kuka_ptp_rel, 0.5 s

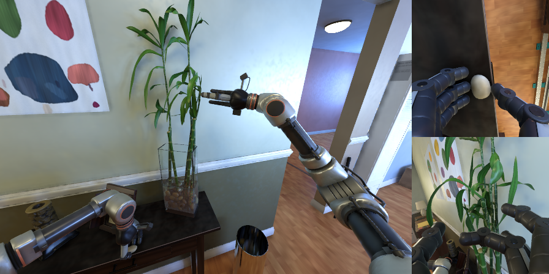R joints 76 45 -33 104 89 -42 97, 688 -204 1385, 60 80 11, 80 -59 -10, 26, tips 0 -61 145, 23 38 146, 0 -17 119, -23 38 147. L joints 69 30 -78 77 -112 86 -145, 608 167 778, 7 4 -100, -98 19 -6, 29, tips 0 25 145, 23 -26 147, 0 -22 146, -23 -22 146. Torso joints 637. Base. Head -16 19. Camera 140 -26 1409, 91 -26 -33, -28 -96 0

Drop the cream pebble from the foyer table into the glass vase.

R: PTP_REL {A1 -5.71, A2 10.36, A3 7.26, A4 5.06, A5 11.11, A6 -0.91, A7 -4.44}
R: GRIP(26.3)
L: PTP_REL {A1 -0.05, A2 0.07, A3 0.06, A4 -0.03, A5 0.03, A6 -0.15, A7 -0.11}
L: GRIP(25.4)
L: SET_thumb({thumb_x 0.0, thumb_y 0.6, thumb_z 0.2})
L: SET_index({index_x 0.0, index_y 5.5, index_z 0.1})
L: SET_middle({middle_x 0.0, middle_y 0.1, middle_z -0.2})
L: SET_ring({ring_x 0.0, ring_y 7.0, ring_z 0.0})
